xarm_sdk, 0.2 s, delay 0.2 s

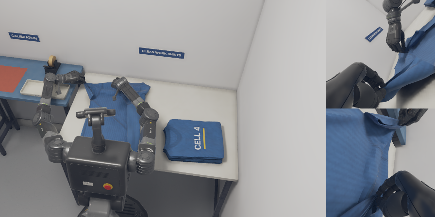R 727 59 848, 46 -29 -84, 42 91 -8, 0, tips 16 49 120, 20 61 126, 4 50 122, -13 52 122, -27 53 109. L 711 322 887, 46 -37 -81, -31 79 -53, 0, tips 17 -47 121, 21 -59 126, 4 -54 124, -12 -51 122, -28 -53 109. Base. Camera -762 -369 2444, 65 6 -76, 13 -99 4
right.set_servo_cartesian([727.2, 58.7, 847.7, -174.6, 32.1, 158.1])
right.set_gripper_position(0)
right.move_thumb(15.5, 48.6, 119.9)
right.move_index(20.0, 61.4, 125.7)
right.move_middle(3.9, 49.8, 122.1)
right.move_ring(-12.7, 52.0, 121.7)
right.move_little(-27.3, 53.4, 109.1)
left.set_servo_cartesian([711.0, 321.8, 887.0, -146.5, 14.5, -149.1])
left.set_gripper_position(0)
left.move_thumb(16.7, -47.1, 121.3)
left.move_index(21.1, -59.3, 125.9)
left.move_middle(4.0, -54.2, 123.9)
left.move_ring(-12.4, -50.8, 121.8)
left.move_little(-27.8, -52.9, 109.5)
base.move(0.0, 0.0, 0.0)

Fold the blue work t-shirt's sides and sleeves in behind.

right.set_servo_cartesian([727.1, 63.0, 840.4, -173.8, 32.5, 158.1])
right.move_thumb(18.1, 65.5, 110.8)
right.move_index(19.7, 41.4, 117.8)
right.move_middle(4.1, 48.6, 121.5)
right.move_ring(-12.7, 52.7, 121.6)
left.set_servo_cartesian([710.8, 321.4, 887.1, -146.5, 14.5, -149.1])
left.move_thumb(18.2, -68.0, 110.3)
left.move_index(19.9, -40.3, 117.9)
left.move_middle(4.4, -48.6, 121.1)
left.move_ring(-12.4, -50.7, 121.8)
base.move(0.1, 0.0, 0.0)
